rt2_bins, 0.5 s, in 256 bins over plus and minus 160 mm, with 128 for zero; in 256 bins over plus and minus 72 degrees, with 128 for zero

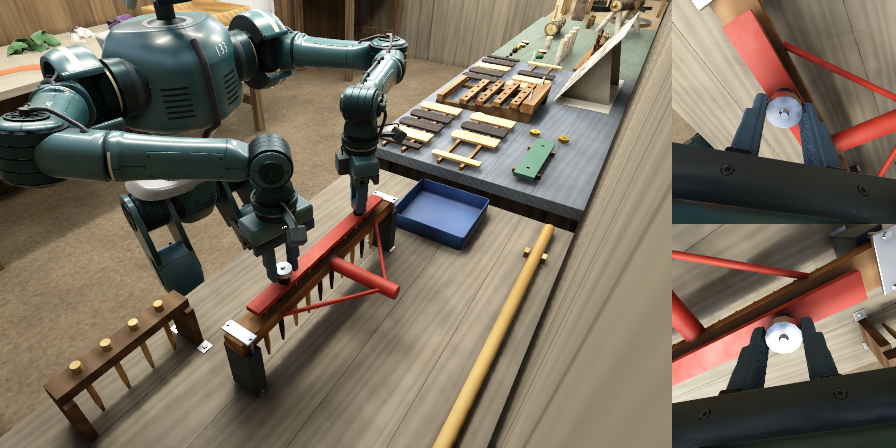R 516 -127 197, 0 0 -100, -9 -100 0, 31. L 477 109 199, -1 1 -100, 84 -54 -1, 31. Base. Camera 953 -438 702, -56 56 -61, 71 70 -1

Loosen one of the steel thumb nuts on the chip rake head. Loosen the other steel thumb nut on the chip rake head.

0 128 128 128 127 128 187 253 128 128 128 127 127 187 253 128 128 128
